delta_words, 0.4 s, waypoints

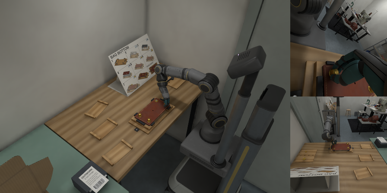R 137 951 1046, 0 100 0, 19 0 -98, 11, tips 12 26 104, 20 50 105, 5 50 105. Base. Camera 1006, 1 65 76, 100 -1 0

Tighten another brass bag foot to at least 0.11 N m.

R right 1 cw 50 close 11t502514496i498493498m500494498
